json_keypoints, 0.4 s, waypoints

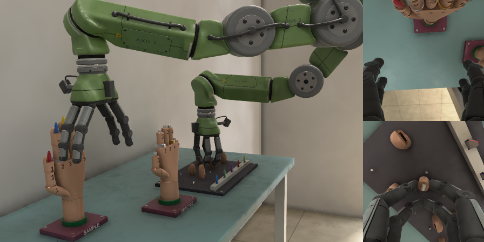R 475 -95 837, 0 0 -100, -87 50 0, 12, tips 18 -13 146, 18 15 146, -18 5 145, -18 -5 145. L 424 448 1007, 0 0 -100, 0 -100 0, 126, tips 18 74 147, 18 -74 147, -18 -74 147, -18 74 147. Base. Camera -144 1014 1185, 53 -83 -16, -84 -54 -3
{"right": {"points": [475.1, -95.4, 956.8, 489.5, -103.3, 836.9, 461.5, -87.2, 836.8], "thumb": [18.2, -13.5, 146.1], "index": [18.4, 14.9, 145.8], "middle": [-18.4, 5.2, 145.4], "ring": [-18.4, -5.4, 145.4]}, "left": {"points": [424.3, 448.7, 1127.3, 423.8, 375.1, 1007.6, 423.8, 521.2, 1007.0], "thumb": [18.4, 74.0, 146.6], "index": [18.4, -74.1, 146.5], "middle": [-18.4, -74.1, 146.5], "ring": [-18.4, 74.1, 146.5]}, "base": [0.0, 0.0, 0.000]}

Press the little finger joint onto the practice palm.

{"right": {"points": [473.2, -82.7, 987.8, 481.5, -88.9, 867.8, 465.6, -76.7, 867.8], "thumb": [18.2, -0.4, 140.3], "index": [18.4, -5.0, 137.8], "middle": [-18.4, -11.4, 136.4], "ring": [-18.4, 11.2, 136.4]}, "left": {"points": [424.2, 448.8, 1127.3, 423.8, 375.2, 1007.6, 423.7, 521.3, 1007.0]}, "base": [-0.1, 0.1, 0.000]}
